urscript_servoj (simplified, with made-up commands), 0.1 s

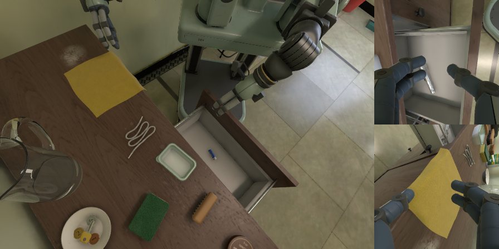R joints 82 93 16 51 -108 -83, 282 -509 283, 70 38 -61, 65 2 76, 56, tips 0 -43 146, 12 29 147, -12 30 147. L joints -29 101 14 16 -82 -21, 460 -132 270, 15 -39 -91, -60 69 -40, 31, tips 0 25 145, 12 -24 147, -12 -24 146. Torso joints 477. Camera 726 -295 759, -37 10 -92, -7 99 14
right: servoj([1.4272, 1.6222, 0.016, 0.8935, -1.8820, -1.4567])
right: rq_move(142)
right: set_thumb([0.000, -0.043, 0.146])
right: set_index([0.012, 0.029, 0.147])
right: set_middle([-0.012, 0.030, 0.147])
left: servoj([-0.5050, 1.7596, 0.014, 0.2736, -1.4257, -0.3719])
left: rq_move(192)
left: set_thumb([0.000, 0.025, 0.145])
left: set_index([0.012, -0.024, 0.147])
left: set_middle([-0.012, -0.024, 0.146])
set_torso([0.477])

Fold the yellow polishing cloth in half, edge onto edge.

right: servoj([1.5760, 1.4851, 0.012, 1.1416, -1.8951, -1.3885])
right: rq_move(168)
right: set_thumb([0.000, -0.032, 0.146])
right: set_index([0.012, 0.025, 0.147])
right: set_middle([-0.012, 0.025, 0.147])
left: servoj([-0.5954, 1.7192, 0.005, 0.4241, -1.2518, -0.3971])
left: rq_move(188)
left: set_thumb([0.000, 0.026, 0.146])
left: set_index([0.012, -0.025, 0.147])
left: set_middle([-0.012, -0.025, 0.147])
